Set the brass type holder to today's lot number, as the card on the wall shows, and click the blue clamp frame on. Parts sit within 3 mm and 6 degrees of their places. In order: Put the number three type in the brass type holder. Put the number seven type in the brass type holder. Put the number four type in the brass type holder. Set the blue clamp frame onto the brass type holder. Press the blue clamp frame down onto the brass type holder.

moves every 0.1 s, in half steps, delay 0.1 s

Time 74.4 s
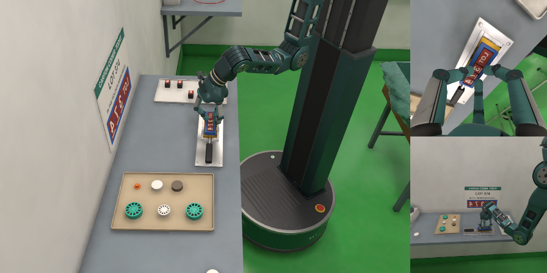C544 R508699481500600500600500496025t500480651i517510652m482511651e576660518

hold
R500504500
R500510500500502500500
R500514500
R500514500
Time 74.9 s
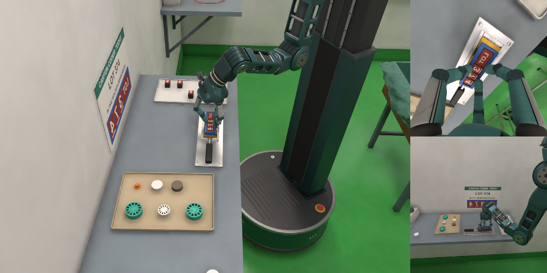C544 R508700481500600500600500495029t500477653i519511652m481511652e576660518

R500520500
R500524500
R500528500
R500532500
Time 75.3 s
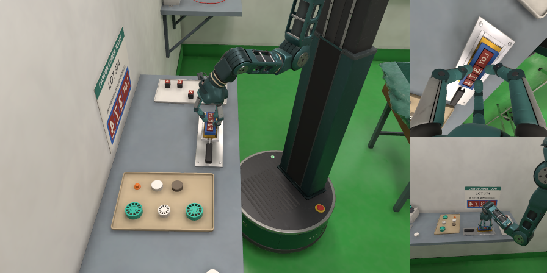C544 R508700481499600500600501495029t500477653i520511651m480511651e576660518

R500532500m499500502
Ri500500502
Rt500503499i499500501m501500501
R500530500t500506498i495497499m505497499
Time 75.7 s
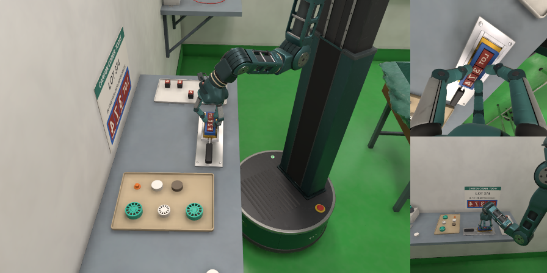C544 R508700481499600500600501495029t500477653i520511651m481511651e576660518

R500522500
R500510500
R502498499t500506498
R502490499
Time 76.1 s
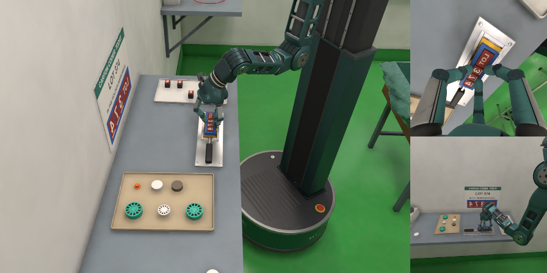C544 R508700481500600500600500495025t500478652i518510651m483510651e576660518

R503488501t500505498i498499499m502499499
Rt500499500i503502502m496502502
R501496502i504502502
Rt500496501m496502502
